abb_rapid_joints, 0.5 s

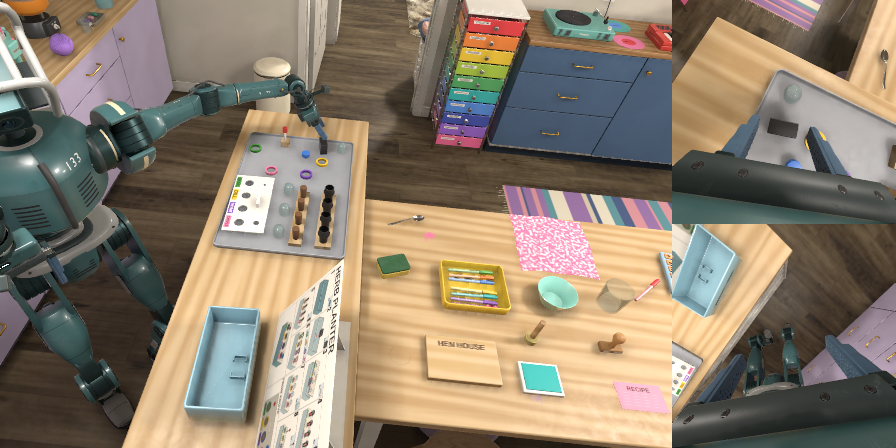R joints 140 39 -109 102 -50 97 -121, 383 -165 378, 0 0 -100, 0 -100 0, 110. L joints 121 113 -109 45 -96 60 -18, 136 880 95, 33 37 -87, 77 -64 1, 66. Torso joints 413. Base. Camera 1055 -180 1084, -42 55 -72, 74 66 7
T_ROB_R: MoveAbsJ [140.0,39.3,-108.7,102.3,-50.4,96.9,-121.0], vmax, fine, tool0;
T_ROB_R: g_MoveTo 110.0;
T_ROB_L: MoveAbsJ [120.7,113.4,-108.9,45.5,-95.6,60.3,-18.2], vmax, fine, tool0;
T_ROB_L: g_MoveTo 65.9;
Set_torso [413.2];
Set_base [0.0,0.0,0.0];

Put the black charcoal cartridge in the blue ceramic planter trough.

T_ROB_L: MoveAbsJ [121.0,113.0,-109.6,45.4,-95.4,59.4,-17.5], vmax, fine, tool0;
Set_base [-0.2,-0.1,0.0];
